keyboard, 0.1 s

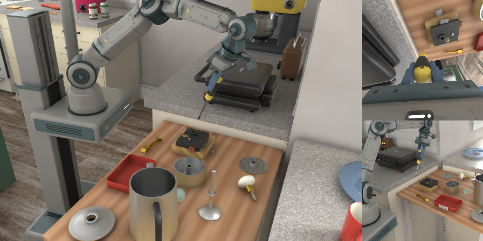R 125 436 1028, -30 93 20, -58 -1 -82, 32. Base. Camera 1493, 1 49 87, 100 -3 0

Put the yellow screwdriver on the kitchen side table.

> d7 f17 k1 e1 l1 x3
